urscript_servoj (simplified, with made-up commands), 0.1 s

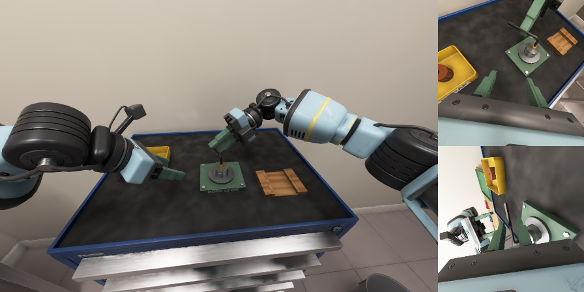R joints 120 28 -87 69 -33 74 14, 567 -38 87, -28 81 -51, 19 -48 -86, 24. L joints 117 47 -72 126 -102 67 32, 485 82 92, 43 -52 -74, -77 -64 0, 60. Torso joints 390. Base. Head -6 35. Camera 208 -10 350, 81 -9 -58, -11 -99 0
right: servoj([2.0959, 0.4951, -1.5233, 1.2052, -0.5820, 1.2873, 0.2406])
right: rq_move(199)
left: servoj([2.0492, 0.8264, -1.2651, 2.2021, -1.7726, 1.1663, 0.5544])
left: rq_move(115)
set_torso([0.390])
set_base([0.000, 0.000, 0.0000])
set_head([-0.1063, 0.6179])

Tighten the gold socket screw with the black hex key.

right: servoj([2.1914, 0.4661, -1.5947, 1.2294, -0.6928, 1.2764, 0.3259])
left: servoj([2.0489, 0.8272, -1.2651, 2.2026, -1.7726, 1.1659, 0.5541])
